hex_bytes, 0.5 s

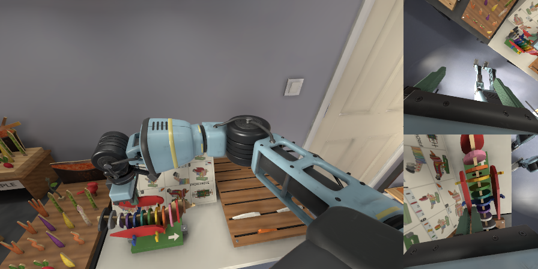R -207 434 314, -2 99 12, 16 12 -98, 5. L -401 140 12, 0 100 0, 88 0 48, 110. Base. Head -28 32. Camera 600, 0 53 85, 100 0 0

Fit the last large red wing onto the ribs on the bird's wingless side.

7FD7FD818800800800FF2800800800800800800000800800800800800
